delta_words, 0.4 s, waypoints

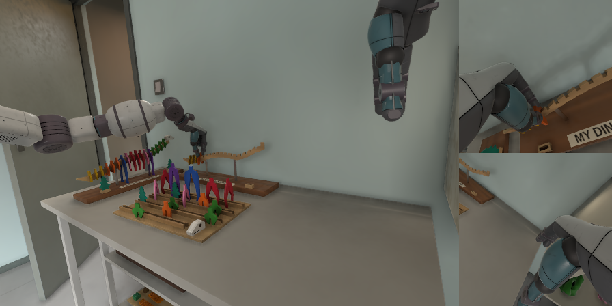R 233 11 357, 0 100 0, 51 0 86, 119, tips 21 -14 152, 30 130 154, 6 130 155. L -157 202 1138, 2 100 6, -53 7 -85, 0, tips 21 -44 153, 24 -74 155, 9 -56 79. Base. Camera 338, -1 18 98, 100 6 0

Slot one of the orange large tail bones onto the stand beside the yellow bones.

R right 1 away 1 tipaway 0 L right 1 down 3 away 1 tipaway 0 open 2t500502500i500499500m500500500 B500500500
